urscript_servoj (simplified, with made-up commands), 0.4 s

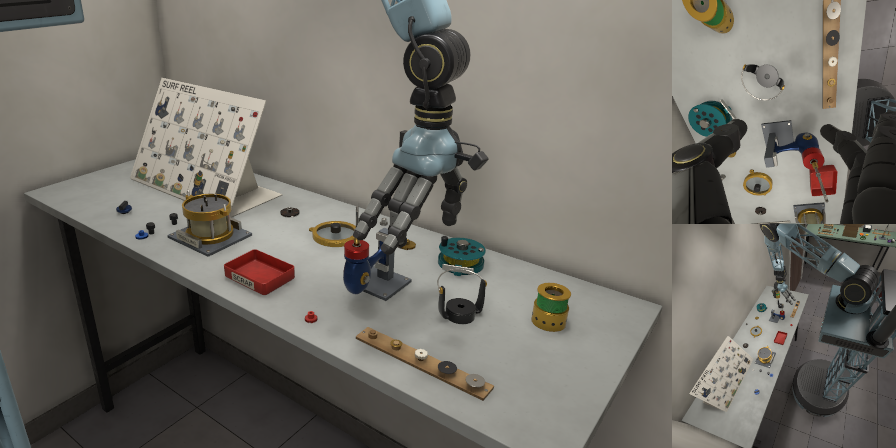R joints 16 69 -26 98 59 27 109, 579 -384 178, -1 -1 -100, -98 18 1, 101, tips 0 -63 176, 30 122 159, 0 61 178, -30 125 156. Torso joints 872. Base. Camera -221 -830 619, 70 56 -44, 63 -78 0
servoj([0.2824, 1.2093, -0.4500, 1.7122, 1.0312, 0.4784, 1.8942])
rq_move(86)
set_thumb([0.000, -0.063, 0.176])
set_index([0.030, 0.122, 0.159])
set_middle([0.000, 0.061, 0.178])
set_ring([-0.030, 0.125, 0.156])
set_torso([0.872])
set_base([0.000, 0.000, 0.0000])

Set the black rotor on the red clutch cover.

servoj([0.2987, 1.3808, -0.5439, 1.4883, 1.0871, 0.6067, 2.2863])
rq_move(84)
set_index([0.030, 0.125, 0.156])
set_middle([0.000, 0.062, 0.178])
